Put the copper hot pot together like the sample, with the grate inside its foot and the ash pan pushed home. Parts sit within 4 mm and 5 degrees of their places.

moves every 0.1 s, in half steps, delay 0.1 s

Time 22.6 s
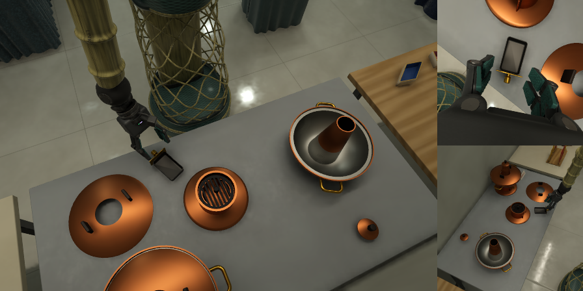C564 R446698345529592475434500425070e438527387

R492502507501500502500e520502501
Re528504505
R500500500e527504506
hold
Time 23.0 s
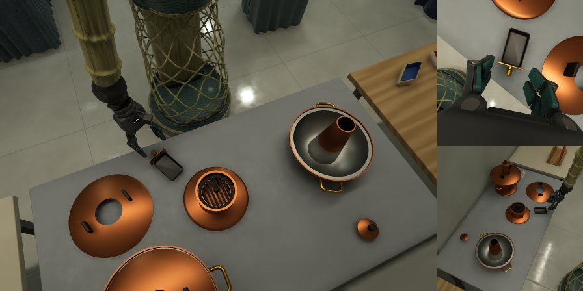C564 R444699346528593475434500425070e443528388

hold
hold
R495512504505500506495
R488526508510500515485
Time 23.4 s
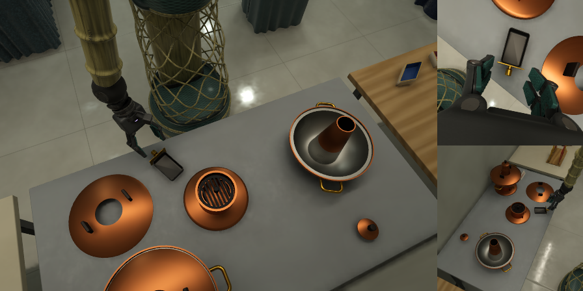C564 R444699346528593476434500425070e443528387

R485540510516500518500
R484548512518500521485
R490550504516500521500e457534463
R499548496512500516500e540544479
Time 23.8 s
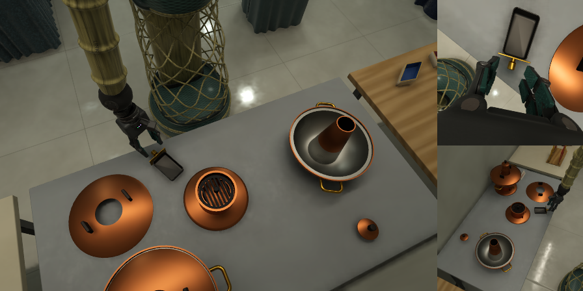C564 R441708348515598487434500425042e435534381

R508544493511500512496e595550494
R517530493e584538501
R516514491e544522501
R505504493e514508501
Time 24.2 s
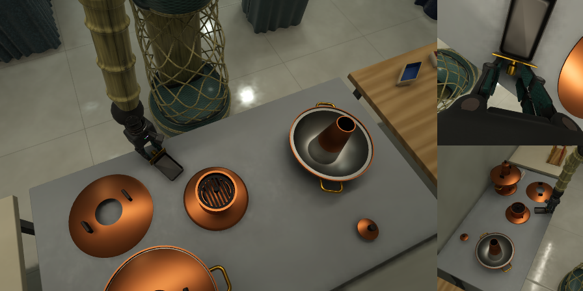C564 R443716347507599493434500425038e451542380

Re502502499
R503500500500500500462
hold
hold
